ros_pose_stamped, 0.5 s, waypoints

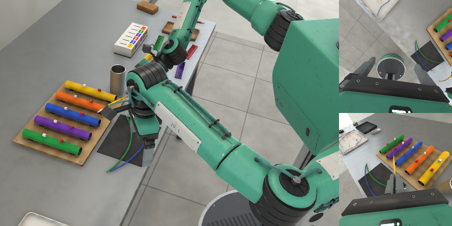R 566 -319 125, 78 22 -59, 27 -96 -1, 4. L 633 23 250, 0 0 -100, 0 -100 0, 110. Camera 866 660 994, -31 -67 -68, -94 32 12
right_pose: {position: {x: 0.5655, y: -0.3192, z: 0.1247}, orientation: {x: -0.883, y: -0.121, z: -0.450, w: 0.064}}
right_gripper: {position: 0.0037}
left_pose: {position: {x: 0.6333, y: 0.0231, z: 0.2499}, orientation: {x: -1.000, y: 0.000, z: 0.001, w: 0.001}}
left_gripper: {position: 0.1100}

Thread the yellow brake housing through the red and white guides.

right_pose: {position: {x: 0.5650, y: -0.3164, z: 0.1143}, orientation: {x: -0.870, y: -0.056, z: -0.489, w: 0.036}}
right_gripper: {position: 0.0004}
left_pose: {position: {x: 0.6330, y: 0.0232, z: 0.2500}, orientation: {x: -1.000, y: 0.000, z: 0.001, w: 0.000}}
